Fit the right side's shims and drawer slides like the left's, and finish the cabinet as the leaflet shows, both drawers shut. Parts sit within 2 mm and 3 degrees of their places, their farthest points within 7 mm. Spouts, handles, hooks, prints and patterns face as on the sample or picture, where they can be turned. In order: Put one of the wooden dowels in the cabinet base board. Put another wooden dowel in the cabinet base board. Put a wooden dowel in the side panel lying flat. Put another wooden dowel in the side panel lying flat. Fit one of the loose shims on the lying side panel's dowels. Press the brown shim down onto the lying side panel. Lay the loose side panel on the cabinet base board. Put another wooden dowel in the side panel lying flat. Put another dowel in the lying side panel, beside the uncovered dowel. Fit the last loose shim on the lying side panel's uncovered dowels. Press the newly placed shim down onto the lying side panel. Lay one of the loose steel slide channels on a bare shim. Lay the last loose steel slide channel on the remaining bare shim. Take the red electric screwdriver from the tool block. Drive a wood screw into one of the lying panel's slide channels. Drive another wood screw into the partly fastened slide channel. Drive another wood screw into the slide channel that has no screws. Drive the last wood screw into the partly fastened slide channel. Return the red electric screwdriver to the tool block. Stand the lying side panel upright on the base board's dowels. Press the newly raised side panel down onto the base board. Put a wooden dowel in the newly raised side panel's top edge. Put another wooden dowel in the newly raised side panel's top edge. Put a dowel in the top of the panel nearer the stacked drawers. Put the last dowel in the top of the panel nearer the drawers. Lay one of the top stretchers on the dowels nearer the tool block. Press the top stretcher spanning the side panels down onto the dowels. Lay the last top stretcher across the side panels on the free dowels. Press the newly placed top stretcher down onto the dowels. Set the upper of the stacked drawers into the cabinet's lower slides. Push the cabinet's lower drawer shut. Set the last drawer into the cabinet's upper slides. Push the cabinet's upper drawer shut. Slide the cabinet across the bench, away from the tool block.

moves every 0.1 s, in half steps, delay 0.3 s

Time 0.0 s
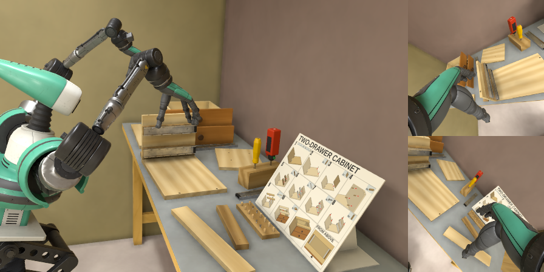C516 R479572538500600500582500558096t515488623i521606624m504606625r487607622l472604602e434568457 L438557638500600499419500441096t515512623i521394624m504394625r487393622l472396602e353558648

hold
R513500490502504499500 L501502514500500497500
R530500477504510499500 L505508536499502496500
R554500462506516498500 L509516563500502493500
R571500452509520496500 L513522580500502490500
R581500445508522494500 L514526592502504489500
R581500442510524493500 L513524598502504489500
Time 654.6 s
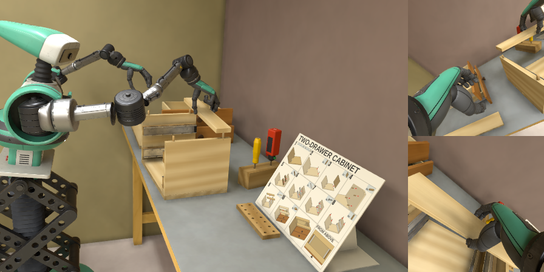C516 R504585637500600500594500534055t515512624i524582625m505582625r490543556l478542551e442568560 L430577705530595491408526472056t515489624i521417625m504418625r487417622l473415609e320575729

R498512501486498498500
R498502501494500499500
hold
hold
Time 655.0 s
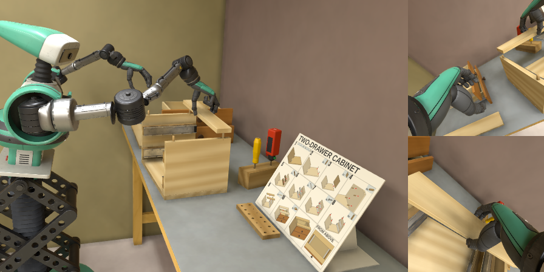C516 R504588637501600492594502535055t515512624i524582625m505582625r490543556l478542551e441568562 L430577705530595491408526472056t515489624i521417625m504418625r487417622l473415609e320575729

hold
hold
R500502500498500497500
R498504501496502495500e499496498
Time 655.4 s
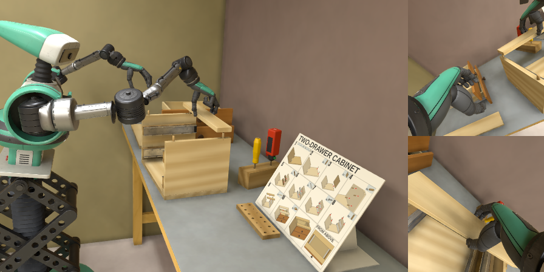C516 R504588637501600491594502535055t515512624i524582625m505582626r490543556l478542551e441568563 L430577705530595491408526472056t515489624i521417625m504418625r487417622l473415609e320575729

R498504501e499494498
hold
hold
hold
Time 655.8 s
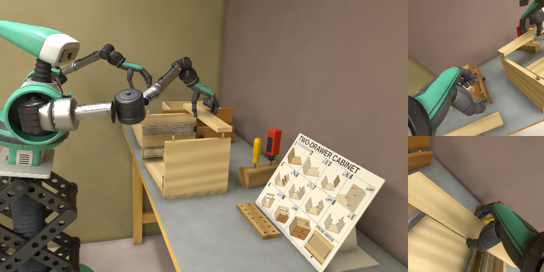C516 R504589637503599490594501534055t515512624i524582625m505582625r490543556l478542551e441567563 L430577705530595491408526472056t515489624i521417625m504418625r487417622l473415609e320575729

R499502498505500496500
R497506500508500494500
R498508497506500495500
R499506498
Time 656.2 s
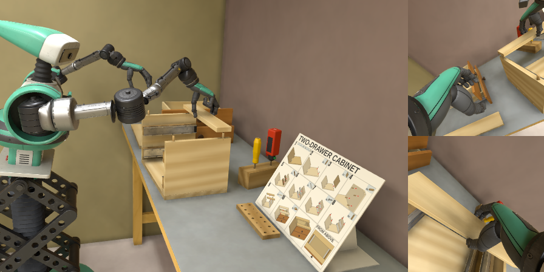C516 R504589637503599490594500534055t515512624i524582625m505582626r490543556l478542551e442568562 L430577705530595490408526472056t515489624i521417625m504418625r487417622l473415609e320575729

hold
R498502501
hold
hold
